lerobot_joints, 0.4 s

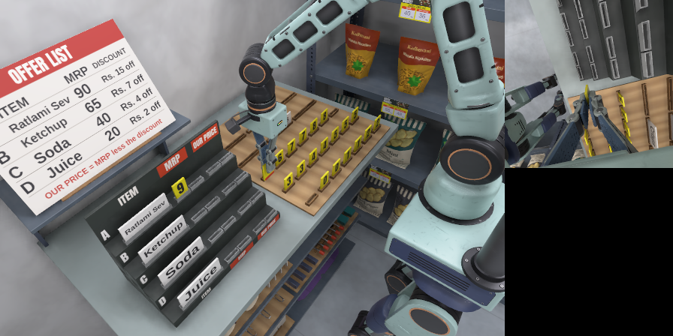R joints -3 19 21 112 -9 51 -62, 432 159 200, -1 0 -100, 100 2 -1, 4. Torso joints 432. Base. Camera -25 639 847, 52 -48 -70, -75 -66 -10
{"j1.pos": -3.5, "j2.pos": 19.1, "j3.pos": 21.3, "j4.pos": 111.9, "j5.pos": -8.8, "j6.pos": 50.9, "j7.pos": -62.1, "grip.pos": 3, "t1.pos": 431.9, "forward.pos": 0.0, "left.pos": 0.0, "turn_left.pos": 0.0}

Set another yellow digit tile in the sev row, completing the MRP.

{"j1.pos": -12.4, "j2.pos": 27.3, "j3.pos": 19.9, "j4.pos": 91.4, "j5.pos": -9.7, "j6.pos": 63.2, "j7.pos": -56.7, "grip.pos": 0, "t1.pos": 431.4, "forward.pos": 0.1, "left.pos": 0.0, "turn_left.pos": 0.0}
